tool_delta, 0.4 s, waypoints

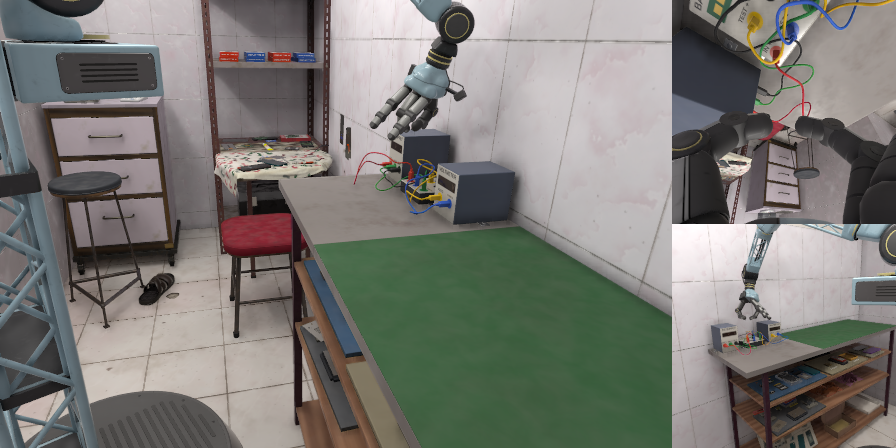R 201 217 1232, -27 94 21, -67 -3 -74, 22, tips 0 -24 158, 30 125 157, 0 22 160, -30 125 157. Camera 1242, 1 37 93, 100 -2 0

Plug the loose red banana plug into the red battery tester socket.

R474526476499500500499t500500500i500500500m500500500r500500500
